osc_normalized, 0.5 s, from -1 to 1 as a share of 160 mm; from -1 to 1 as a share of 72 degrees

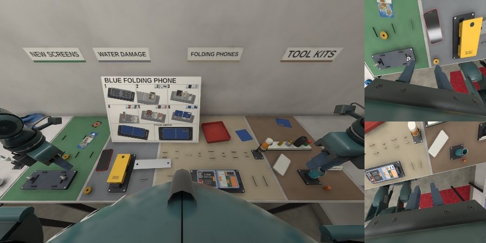R 257 -379 1031, 0 0 -100, 0 -100 0, 26. L 302 423 946, 0 -1 -100, -39 -92 1, 50. Base. Head 0 46. Camera 110 0 1357, 69 0 -72, 0 -100 0

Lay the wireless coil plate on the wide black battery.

[0.000, 0.000, 0.000, 0.000, 0.000, 0.000, 0.53, 0.000, 0.000, 0.000, 0.000, 0.000, 0.000, 0.10, 0.277, 0.452, -0.002, 0.000, 0.000]
